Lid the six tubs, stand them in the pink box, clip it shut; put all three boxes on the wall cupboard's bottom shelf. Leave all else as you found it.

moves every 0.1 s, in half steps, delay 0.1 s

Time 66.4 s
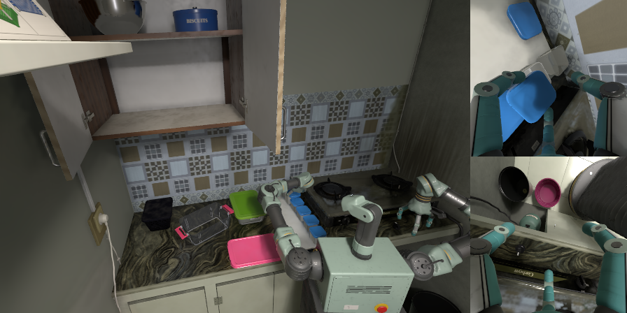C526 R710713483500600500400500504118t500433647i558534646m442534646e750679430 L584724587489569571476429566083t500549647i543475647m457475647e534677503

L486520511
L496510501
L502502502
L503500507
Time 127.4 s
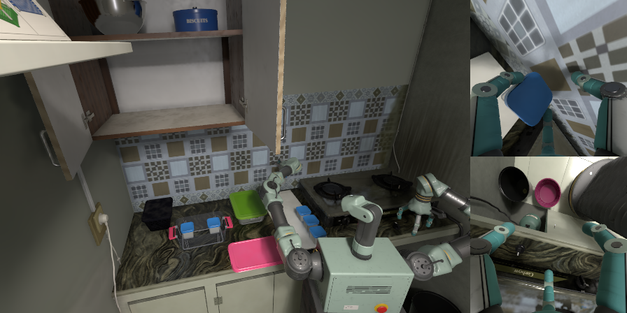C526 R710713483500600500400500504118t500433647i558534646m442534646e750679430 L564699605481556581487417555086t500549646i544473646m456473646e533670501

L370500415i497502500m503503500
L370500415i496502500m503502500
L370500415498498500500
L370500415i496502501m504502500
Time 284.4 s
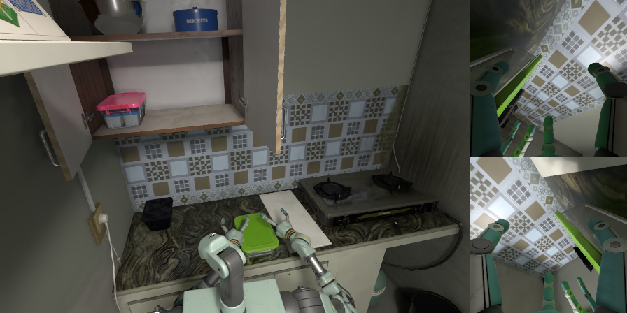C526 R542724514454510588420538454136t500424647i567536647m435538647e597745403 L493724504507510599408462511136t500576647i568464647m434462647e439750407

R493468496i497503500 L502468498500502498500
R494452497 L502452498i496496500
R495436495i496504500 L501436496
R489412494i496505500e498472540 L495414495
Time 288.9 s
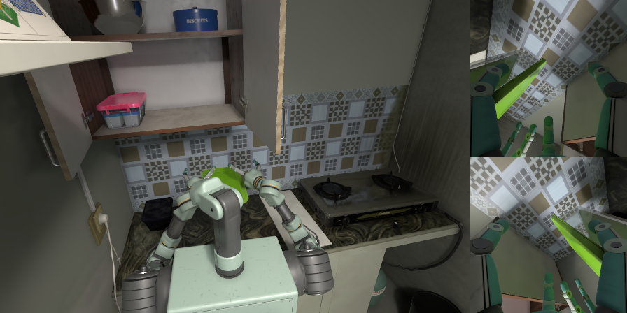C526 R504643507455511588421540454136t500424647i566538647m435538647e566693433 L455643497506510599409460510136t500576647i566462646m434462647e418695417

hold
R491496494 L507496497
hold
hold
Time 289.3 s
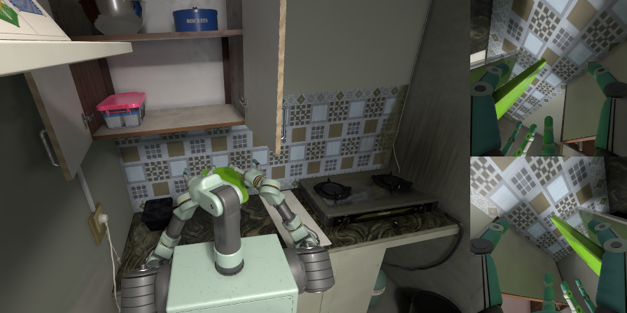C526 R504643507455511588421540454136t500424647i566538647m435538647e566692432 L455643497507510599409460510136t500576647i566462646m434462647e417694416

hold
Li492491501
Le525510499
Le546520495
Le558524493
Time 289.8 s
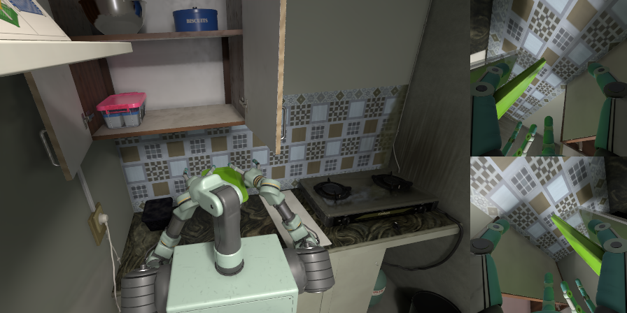C526 R504643507455511588421540454136t500424647i566538647m435538647e566692432 L455643497507510599409460510136t500576647i566462647m434462647e418694416

hold
Li493490499
hold
Li494490499
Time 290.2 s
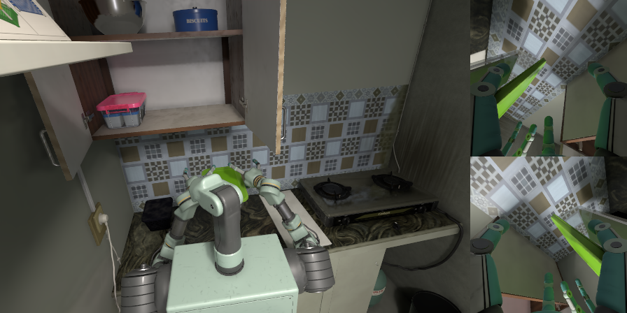C526 R504643507455511588421540454136t500424647i566538647m435538647e566692432 L455643497507510599409460510136t500576647i565462647m434462647e424697415

hold
hold
hold
Re488508498
Re470516496
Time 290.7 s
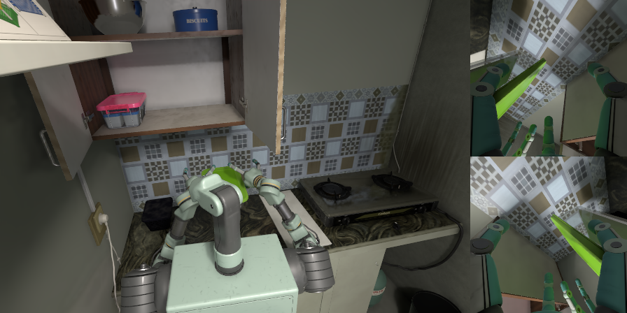C526 R504643507455511588421540454136t500424647i566538647m435538647e566692432 L455643497506510599409460510136t500576647i566462647m434462647e424697415

Re451526492
Re443528491
hold
Li494491499
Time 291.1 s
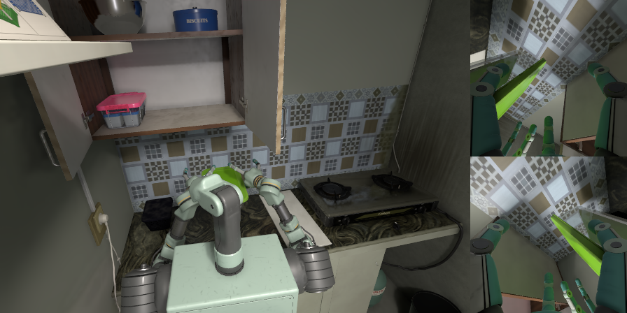C526 R504643507455511588421540454136t500424647i566538647m435538647e562694432 L455643497506510599409460510136t500576647i566462647m434462647e424697415

hold
hold
Ri493509501
hold
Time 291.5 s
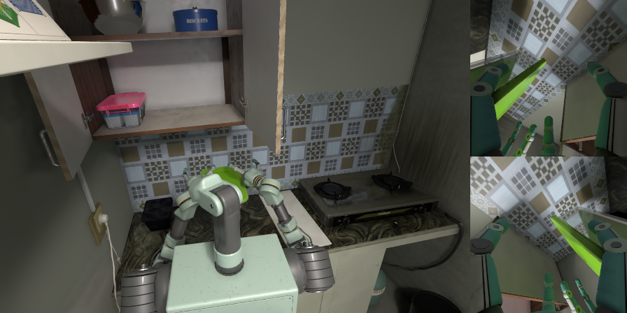C526 R504643507455511588421540454136t500424647i566538647m435538647e559695431 L455643497506510599409460510136t500576647i566462646m434462647e424697415

hold
Ri493509500
Li493491501
R497496495i493509499 L513496498 B500501501
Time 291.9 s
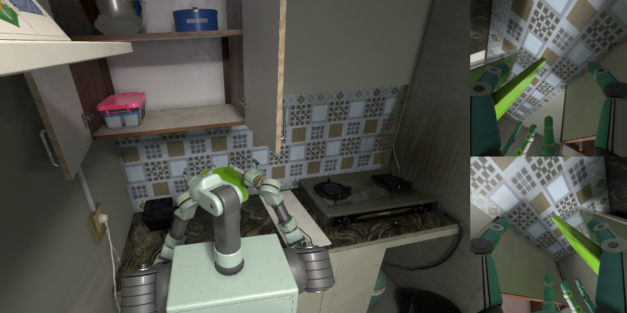C526 R504643507455511588421540454135t500424647i566538648m435538647e559695431 L455643497506510599409460510136t500576647i566462646m434462647e424697415

R507496497 L522496502 B499503503
R520496500499500506500i494510499 L535496507501504494500 B497505506
R532496502499502506500 L549496512501506494500 B496508510
R546496503499504506500i494510499e528504491 L560494514501508494500 B495511513
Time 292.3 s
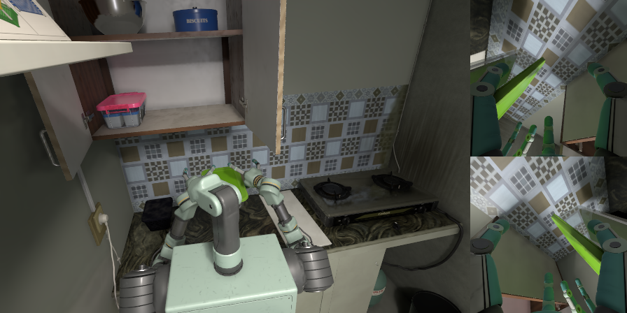C526 R503643507454511588421540454135t500424647i566538647m435538647e559695431 L454643497506511599409460509136t500576647i566462647m434462647e424696414

R558496505499506506500e535504488 L571494520501510494500 B494513515
R566496509499508506500e539504487 L579496526501510494500i492492500 B493513516
R573496510499508504500e545502486 L586496527501510494500 B493514516
R577496511501508506500 L590496528501510494500 B494513516
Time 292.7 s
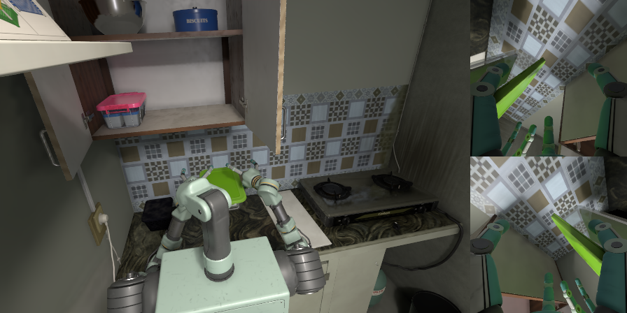C526 R501643507454511588421540453136t500424647i566538646m435538647e557695430 L452643496505510599409460509136t500576647i566462647m434462647e421695411

R573496510499506506500 L586496527501510494500 B494512515
R563496510499506506500 L577496523501510494500i494491499 B495510513
R553498508i493509500 L568496519 B496509510
R536496503499504506500 L553496512501508494500 B497506507
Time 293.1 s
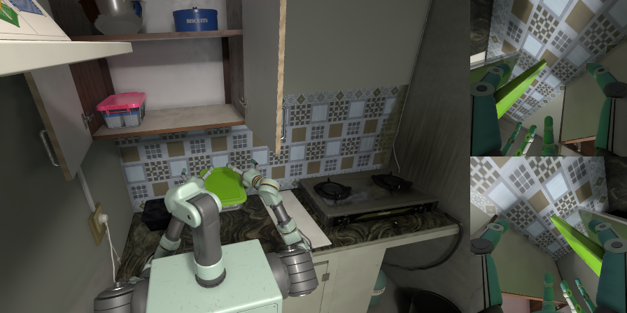C526 R502643507454511588421540454136t500424647i566538646m435538647e557694427 L453643496506511599409460509135t500576647i565462647m434462647e420692408

R520498500 L535496509 B499503504
hold
Li494491500
hold
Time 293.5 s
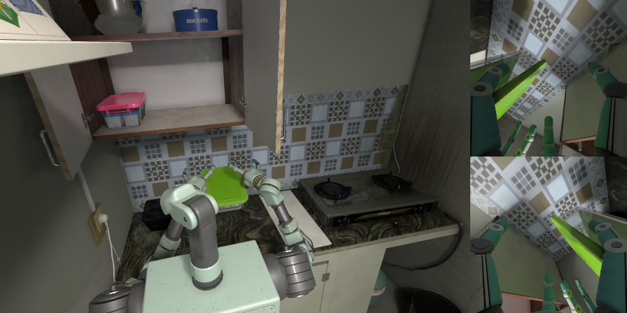C526 R504643507454511588421540454136t500424647i566538646m435538647e559694427 L455643497507511599409460511136t500576647i565462646m434462647e420691407

hold
hold
hold
hold
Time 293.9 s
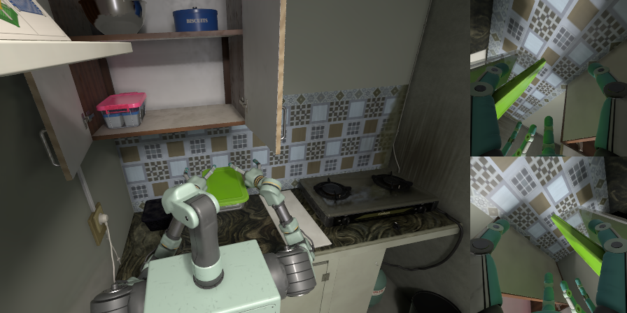C526 R504643507455511588421540454136t500424647i566538646m435538647e559694427 L455643498507511599409460511136t500576647i566462646m434462647e420691407

L507496495
Ri492509500
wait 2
R463474470505498507500 L479474471507500495500
R435452447511498508500 L451452448513502496500
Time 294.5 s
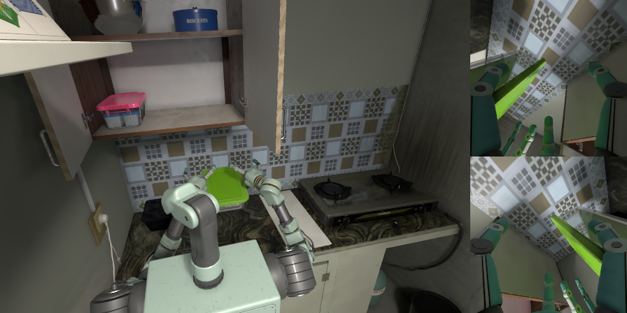C526 R504643507455511589420540455136t500424647i566538646m435538647e559694427 L455642497507510599409460511136t500576647i566462646m434462647e420691407

R409432425515498509500e414502524 L424432428517502497500
R394424416517498507500e397498527 L410426417519502498500
R391422411517498507500e387494527 L407422414518502500500i493492501
R393420412517498509500i493509501e383488526 L409422413520502500500
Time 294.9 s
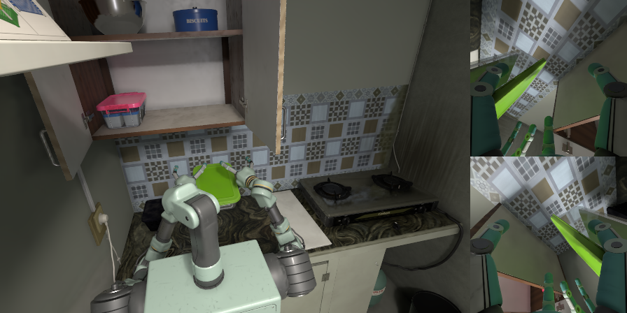C526 R493634498454504589420542457135t500424647i566538646m435538647e550693429 L444634488507503600409458508136t500576647i566462646m434462647e413691406

R397422413517498509500e380484521 L411422415520502500500
R397422413518498510500e374480518 L413424416521502498500
R397422413518498510500e373476512 L413422416519502498500
R399422411518498510500e374472508 L415422414519502498500i493492500
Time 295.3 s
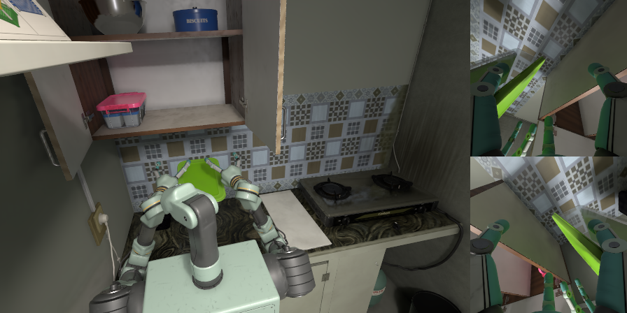C526 R478623486455495589419545462136t500424647i566538647m435538647e533691433 L430623476507494600410456504136t500576647i566462647m434462647e401689403

R409416413518496510500i493509499e381464505 L424416418518502500500
R420410417518496510500e391452507 L438410421520502500500
R444400424518496510500 L459400427520502500500i493492499
R465390430518496510500 L479388433520502500500i493491499
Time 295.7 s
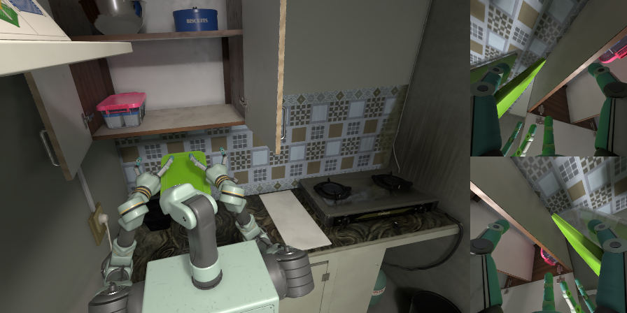C526 R466611474455485588418547466136t500424647i566538647m435538647e515685435 L417611464507485599411454499136t500576647i565462647m434462647e388684401

R484380438518496510500 L499378441520504500500e485420536
R497372444518496510500 L512372447520504500500e496410542
R503368454517496507500 L519368457518504500500e505400546
R503364462515496507500 L519366463516502499500e508392544
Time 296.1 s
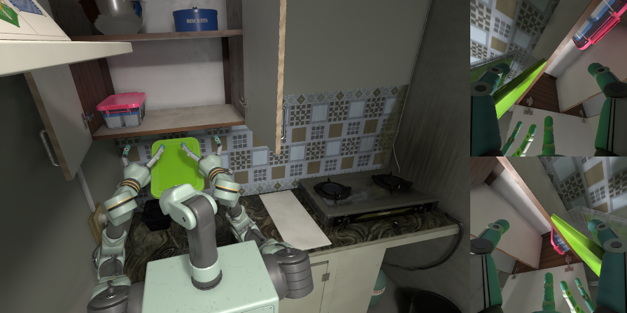C526 R463593466455475586417548470136t500424647i566538647m435538647e504673438 L414593456508476597412452495136t500576647i565463646m434462647e382672405

R502362470513496507500 L518362471515502499500e508386540
R501362476511496508500 L517362477515502499500e513388535
R500364480511496508500i493508500 L516364483513504498500i494491500e517394530
R499370485509496506500 L514370491513504498500
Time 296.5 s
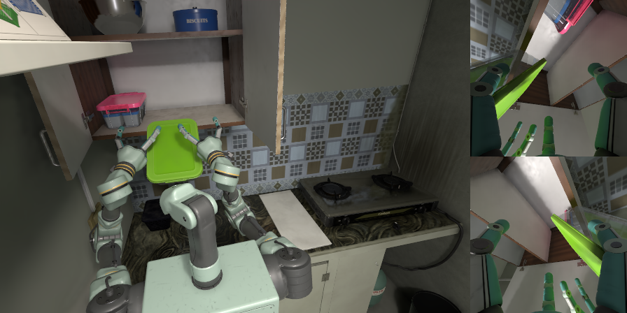C526 R464571462455468584417549474136t500424647i566538647m435538647e498651442 L415571452508468595413451491136t500576647i566463646m434462647e383650412

R498382500507496505500 L512382502i494490500
R495396515501496504500 L510396520503504496500
R489414545487496504500 L503414547489504494500
R483430574473498501500 L497430577475504491500e530422512
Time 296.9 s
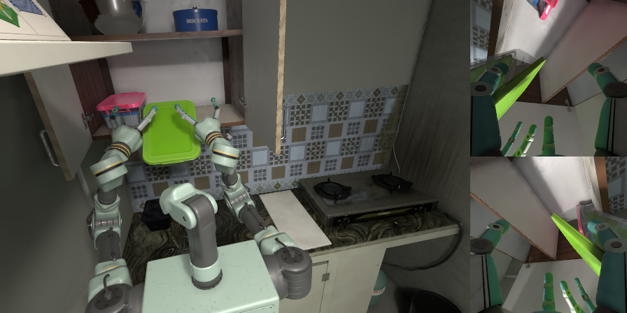C526 R464556463455466583417549475135t500424647i565538647m435538647e498639443 L415556453508466594413451490137t500576647i567462646m434462647e384639413

R476450599464498499500 L492450602466504487500i492491500
R471466617458496496500i494509500 L489466618460502486500
R471480627454496495500 L487480628458502488500
R470486631454496497500 L486486634456502487500
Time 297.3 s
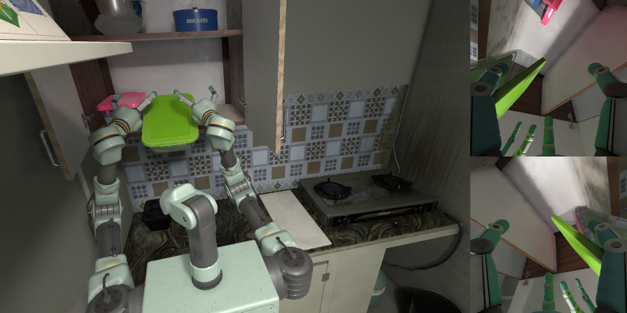C526 R460549481455486588418547466136t500424647i566538647m435538647e500624442 L412549471507486599411454499136t500576647i566462646m434462647e388623414

R470492633458498498500e514426489 L486492636462504488500i492491500
R470496633465498499500e515428487 L486496636468502488500
R470500633475498501500 L486500636478502489500
R470502633483498503500 L486502636485502491500
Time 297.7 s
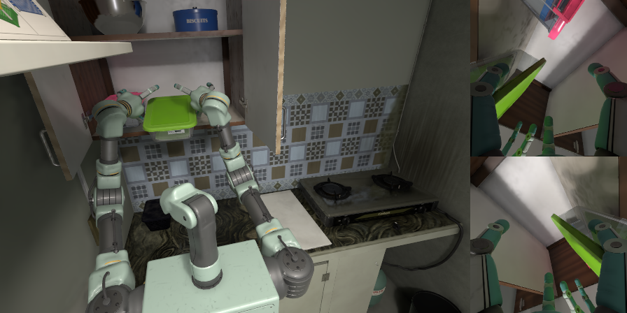C526 R457548499455504589420543458136t500424647i566538647m435538647e501614441 L408548489507503600410458508136t500576647i566462646m434462647e392614414

R472502623489498504500 L488502626491502494500
R474502611493498505500i492509500 L490500614495502495500
R478504593495498507500 L493502597497500495500
R483512564 L497510567499500494500
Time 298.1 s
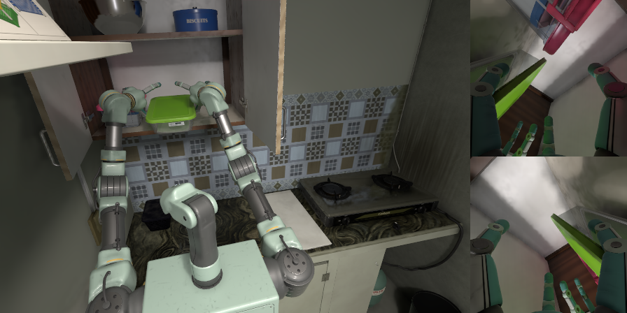C526 R453549519455510588421541455136t500424647i566538647m435538647e504604438 L404549509508510599409460511136t500576647i566462647m434462647e398604413

R489520537 L503520539
R491524515 L507524518
R493524505 L509524506
R494520499 L510518502
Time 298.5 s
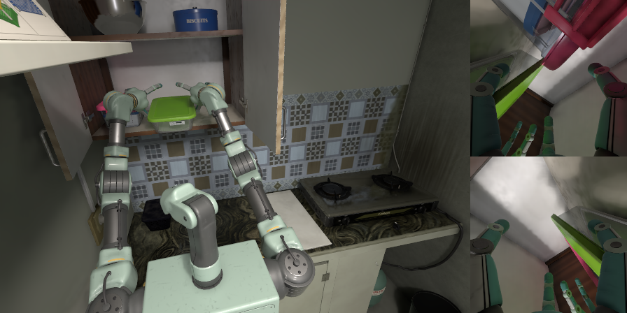C526 R452552526454510588421540454135t500424647i566538647m435538647e504599436 L403552516507511599409460511136t500576647i565462647m434462647e402600412

R497514495 L509514498
R505506495 L503506494
R515502495 L494502491i494491500
R529498498i494510499 L480496488
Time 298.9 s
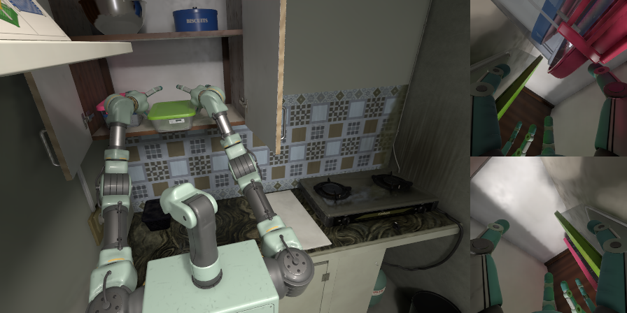C526 R452554527454510588421540454135t500424647i564538647m435538647e505603438 L402555516507510599409461511135t500576647i563462647m434462647e401603413

R536494501 L472492488
R530494502i496507499 L474492489i497493500
Ri499501500 L483494491i500498500
R513496496i503495501 Li504505500
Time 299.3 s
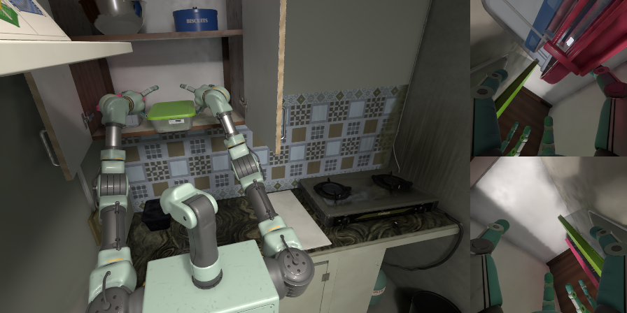C526 R456554527454510588420538454136t500424647i559548646m435538647e507604439 L398554515508510599408462511136t500576647i560453647m434462647e399602412

Ri505493501 Li505507500
Ri505492501 Li505508500
hold
Ri502497500
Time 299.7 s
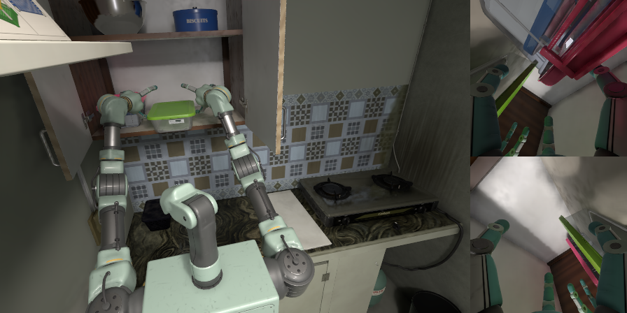C526 R456554527454510588420538454136t500424647i565540647m435538647e507604439 L398554515508510599408462511136t500576647i565461647m434462647e398602412

hold
R505500495 L505500493
R507500493 L507500493
R509502494 L508502491
hold
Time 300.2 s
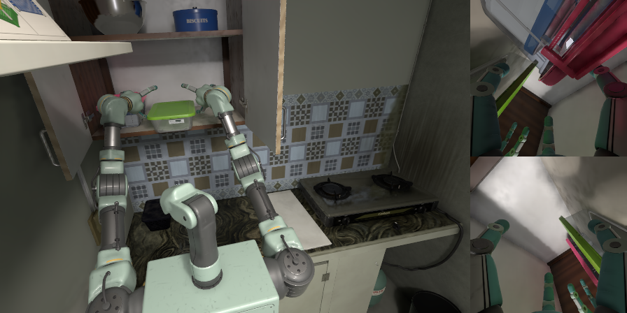C526 R457554527454510588420538454136t500424647i566538647m435538647e508604440 L398554515508510599408462511136t500576647i566462647m434462647e398603412

hold
hold
L503496494
hold
Rt500502500i499499500m501499500
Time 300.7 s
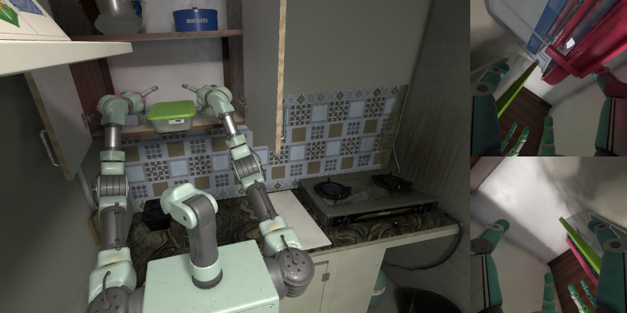C526 R457554527454510588420538454136t500424647i566538647m435538647e508605440 L398554515508510599408462511136t500576647i566462647m434462647e398604412

R508498467t500510500i492495500m509495500 L513496488
R516496428t500512500i490494500m510494500 L524496480
R527496393i491495500m510494500 L529496479
R533496372t500505500i491495500m510494500
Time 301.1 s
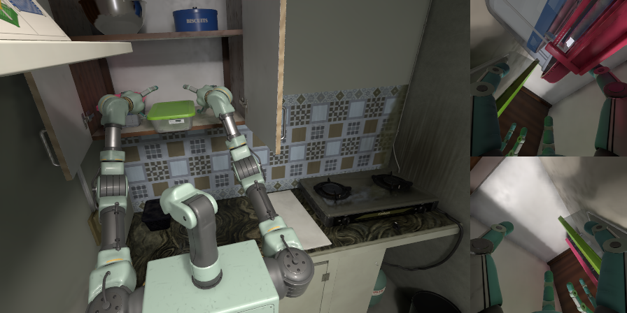C526 R458554524454510588420538454119t500433647i559534647m442534647e508607441 L399554514508510599408462511136t500576647i566462647m434462647e398604413

R537496365498500500500t500504500i490495500m509495500e482544509
R535496362t500505500i497498500m504498500e471534501
R533496362t500507500i497498500m503498500e462524495
R533498364t500498500i497498500m504498500e452514486
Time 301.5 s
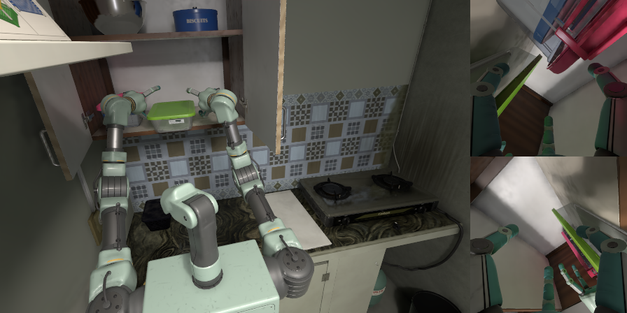C526 R463554505453510588420538453100t500439647i549529647m452528647e506615443 L402554513508510599408462511136t500576647i566462647m434462647e398605413

R532504388498504512500t500512500i478487497m523487497e455526489 L509498498
R531514423499508528500t500502500i498499500m501500500e462544495 L518498500
R531522455497512544500t500503499m495503500e471560501 L540496502
R531526476496514554500e473566501 L564496508
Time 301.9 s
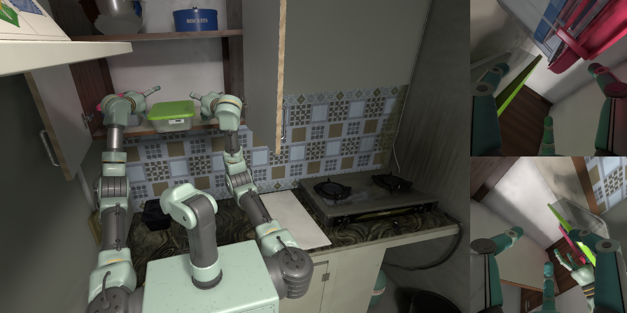C526 R467555488454508589418534454075t500448647i537521646m464521646e499618441 L402554513508510599408462511136t500576647i566462647m434462647e399605413

R530528483495514558500 L585498513
R531528486496514560500e484568501 L595498515
R532528484496514562500m499500500e501566506 L597498513i499499500
R530528483496514560500e505568507 L595498513
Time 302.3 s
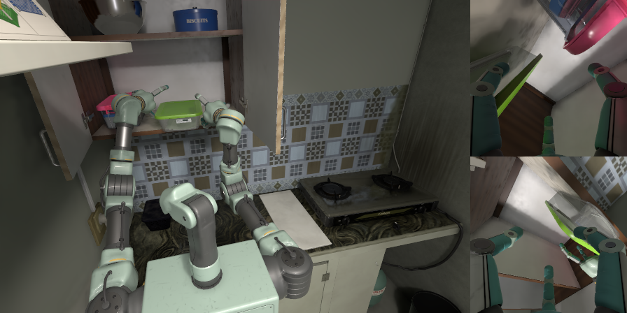C526 R472559485460498592409508460091t500446646i546527647m454527646e495628441 L412554515508510599408462511136t500576647i566463647m434462647e404605415

R530528483496514560500 L595498513
R528528483496514560500e496562499 L595496513
R526528483496514560500e502556500 L595496513i499498499
R526528483497514558500e500552498 L593498512
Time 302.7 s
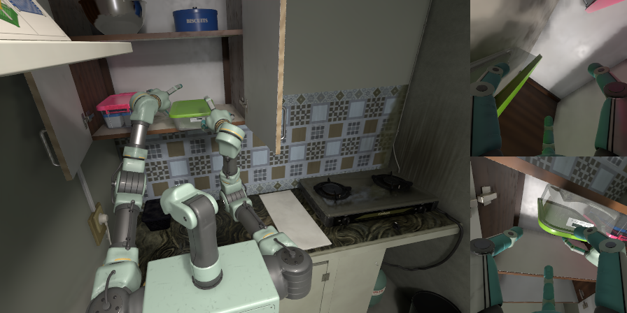C526 R476563483469488594408477467092t500446646i546527647m453527646e494637441 L426554518508510599408462511136t500576647i566462647m434462647e413603416

R521522486497512546500e500542498 L593500512
R514512491498508530500 L593498512
L578498509
L556498505
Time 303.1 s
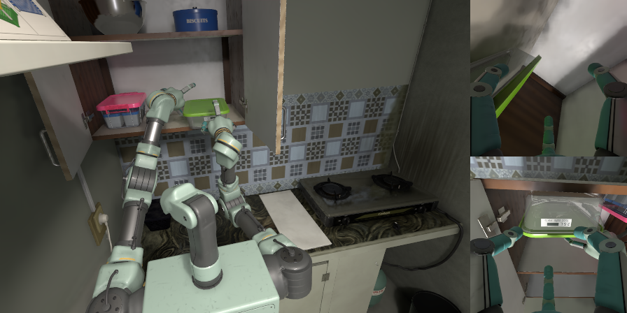C526 R480567482479483596416453474092t500446646i546527647m453527646e493644440 L440554521508510599408462511136t500576647i566461646m434462647e422599416

R497498518 L515498495i500500501
R491498545 L472500486
R488498561 L450500464i500501501
R486498560 L451500437
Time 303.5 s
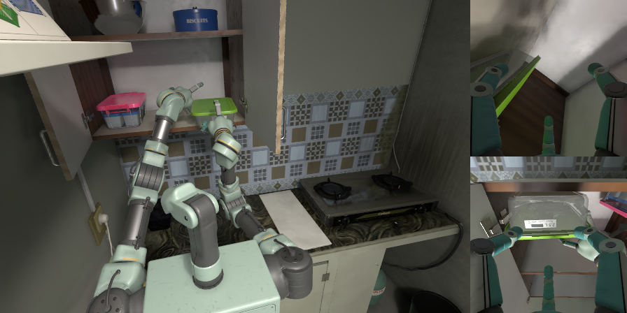C526 R480567483480483597417451474092t500446646i546527647m453527646e494644441 L446553522508510599408462511136t500576647i566461646m434462647e427598415

R488498559 L466500406i500501500
R493496568494498499500 L481498378
R499494579490500498500 L489498359e466562518
R501494590488500498500 L494496352
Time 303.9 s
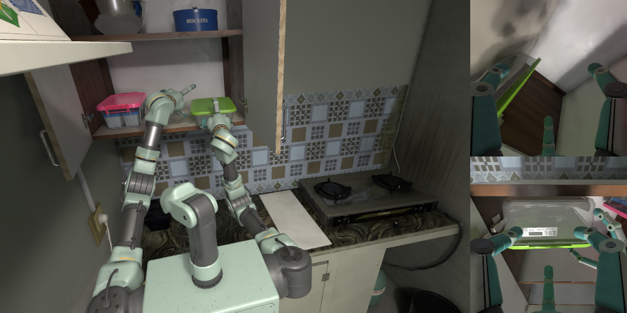C526 R478567494480484597417451475092t500446646i546527647m453527646e500645443 L439554511508510599408462511136t500576647i566462647m434462647e417607419

R502494596486500497500 L492498352
R503494600486500497500 L485496356502498500500
R500496602486500497500 L470496364510498502500
R500496602486500497500 L448494370522500504500
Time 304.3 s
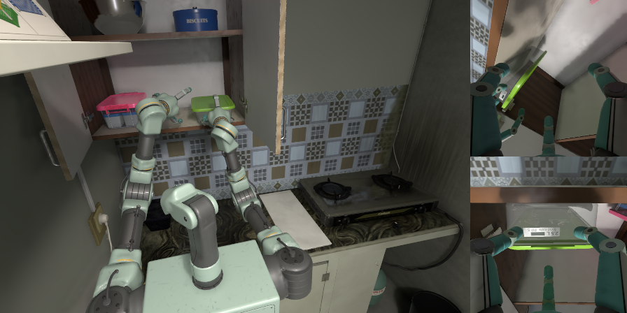C526 R477567508480491598416450478092t500446646i547527647m453527646e505639445 L438554489508509599408462511136t500576647i566462647m434462647e414614420

R499496587488500498500 L428492378533500507500
R498496563 L415492381539500510500e423566495
R495496534 L412492389541500510500
L418492398539500510500
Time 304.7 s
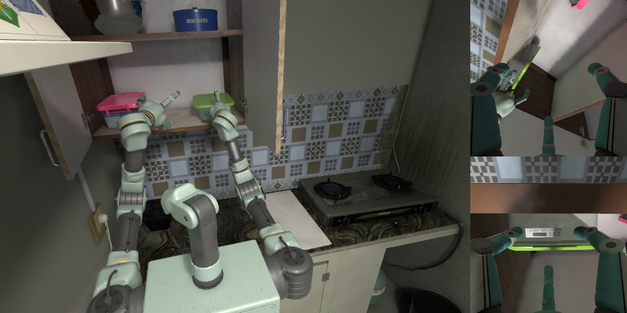C526 R477567523480498598415450482092t500446646i547527647m453527646e509632446 L430553471508495600409459505136t500576647i566462647m434462647e406621420

R500496502 L433492416533500507500
L452494435526500505500
L470494457518500503500
L485496475
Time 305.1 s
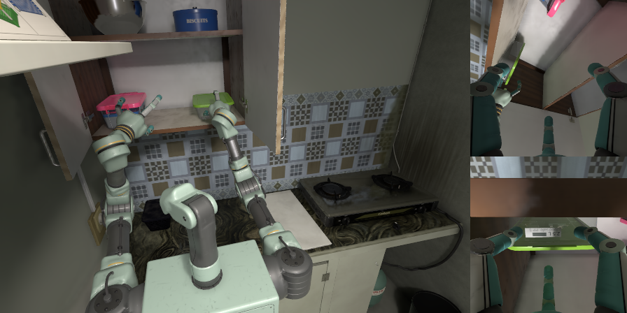C526 R476567525480498598415450482092t500446646i547527647m453527646e509631446 L418551457508477597411455497136t500576647i566462647m434462647e395628418

hold
hold
hold
hold
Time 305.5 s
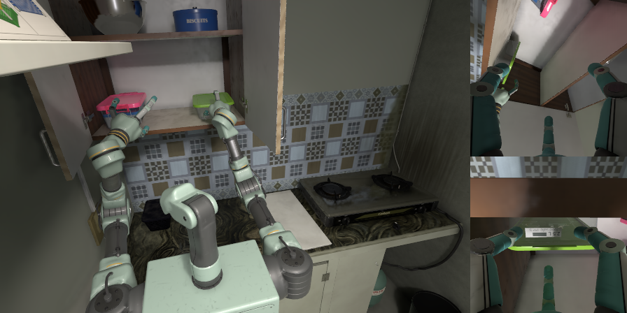C526 R477567525480498598415450482092t500446646i547527647m453527646e509631446 L416551455508473596411454495136t500576647i566462647m434462647e393630417

hold
hold
L502496498
R500496498
L502496498
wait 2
L501496496
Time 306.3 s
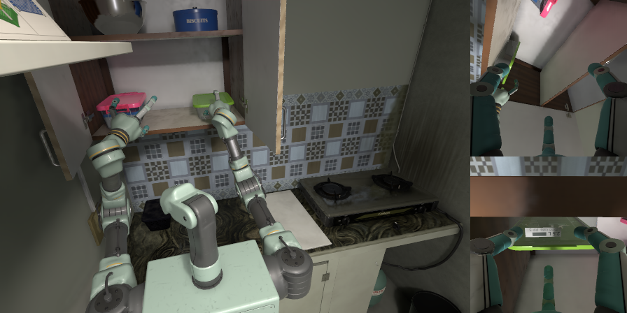C526 R476567525480498598415450482092t500446646i547527647m453527646e509631446 L416551455508473596411454495136t500576647i566462647m434462647e393630417

hold
R502498488 L496498499t500496500i497502500m503502500
R510498451501496494500 L468502516495500493500t500488500i490506500m510505500e496514499
R518496408500494490500t500496500i504502499m496502500 L438512535489498486500i490506500m510505500
R519488371501494486500t500491500i508505499m492505500 L428536547485498481500t500495500i499501500m501501500
R514478356501492484500i507504500 L438564547484498478500t500491501i485508501m515509501
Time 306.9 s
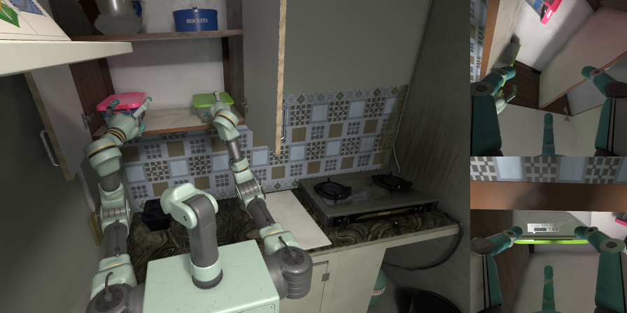C526 R478567518478499598414453480096t500444646i548528647m452528647e509632446 L411552458507476597410457496115t500565647i557467647m443467647e392631417

R500464353501492482500 L463596542482498476500t500504500i498501500m502501500e498584500
R490450355501492482500 L481616537482498476500t500501499m501501499e512602502
R481442360501494482500 L495630536482498476500t500499500i496502500m504502500e520612500
R479446368501494482500 L501634535482498476500t500477499i471517496m529517496e525620497
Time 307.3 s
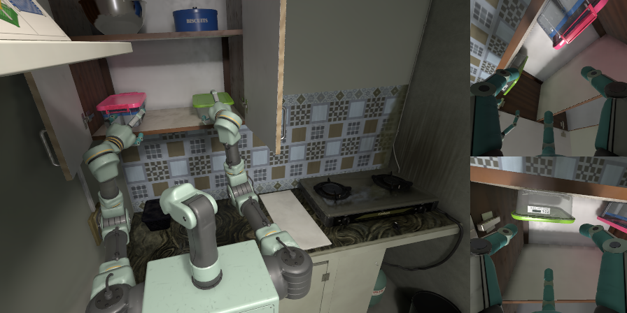C526 R477562497474500597411461476110t500437646i554531647m446532647e501632444 L404566465504484599405468499109t500565647i553469647m447469647e390641416

R483468389501494482500e445460469 L503636535482498476500t500499499i502499499m498499499e526618491
R488500416501492482500e467490483 L504636533482500476500t500505499m490494499e527616485
R499544455501492482500e494536501 L503636535482498476500e527614479
R506584489501492482500 L505636536482500478500e528610473
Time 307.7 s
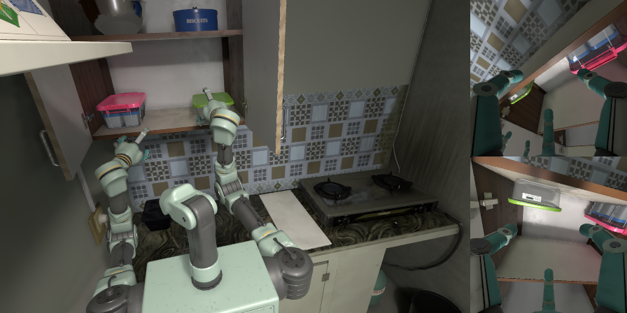C526 R474558480471501596409470472110t500437646i554531647m446532646e491624438 L403588471502493600402481500102t500561647i550471647m450471647e394658415

R515616517501492482500 L505638538482498478500e530606469
R518634532501492482500 L503638535482498478500e530606463
R519642538501492482500 L503638535482498476500e530602459
R521644539501492482500 L502628531482498478500e528592459
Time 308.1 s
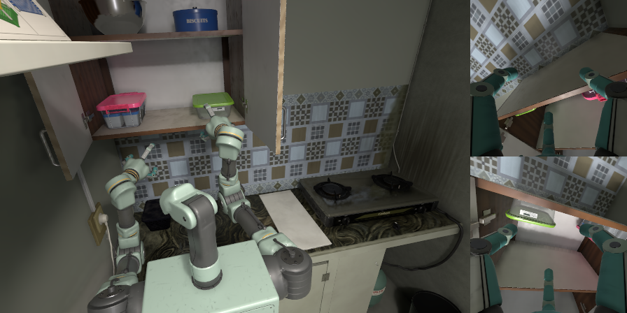C526 R475575483467503594408478468110t500437646i554531647m446532646e492637440 L403609477501502600400493501109t500563647i554469646m446469646e398675411

R519644536501492482500 L502594521487500483500e522566470
R519644536501492482500 L502554511e514538482
R519646538501492482500 Le505516493
R519644538501492484500
